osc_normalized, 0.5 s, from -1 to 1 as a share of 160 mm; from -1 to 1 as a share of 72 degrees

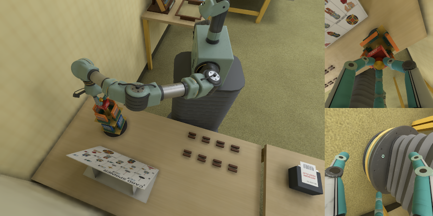R -78 -313 407, -12 48 -87, 42 82 39, 142, tips 0 -82 147, 71 41 147, -71 41 147. L 602 264 1061, 0 0 -100, 95 -31 0, 21, tips 0 19 145, 16 -10 145, -16 -9 145. Base. Camera 218 772 1820, 5 -53 -85, -100 -7 -1

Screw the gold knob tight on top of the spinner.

[0.000, 0.000, 0.000, 0.000, 0.000, 0.000, -1.00, 0.000, 0.000, 0.000, 0.000, 0.000, 0.000, 0.000, 0.000, 0.000, 0.000, 0.004, -0.001, 0.001, 0.003, -0.585, 0.91, 0.000, 0.000, 0.000, 0.000, 0.000, 0.000, 0.000, 0.000, 0.000, 0.000, 0.000, 0.000]
